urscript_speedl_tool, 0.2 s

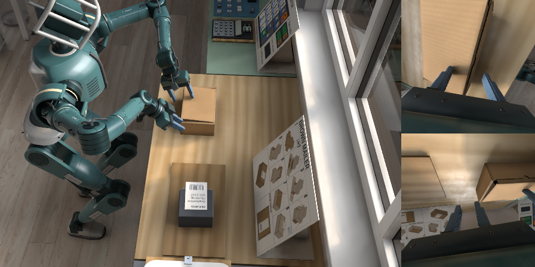R -57 1272 1149, 64 76 15, -22 -1 98, 30. L -51 1333 1363, 32 95 -1, -95 32 5, 69. Base. Camera 1417, 1 75 66, 100 -2 0

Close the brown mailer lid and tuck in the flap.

speedl(in_tool([-0.002, -0.005, -0.003, 0.02, 0.01, -0.02]), a=5) # right
rq_move(186) # right
speedl(in_tool([0.001, 0.017, 0.043, -0.02, 0.00, 0.00]), a=5) # left
rq_move(97) # left
set_base([0.000, 0.000, 0.00])
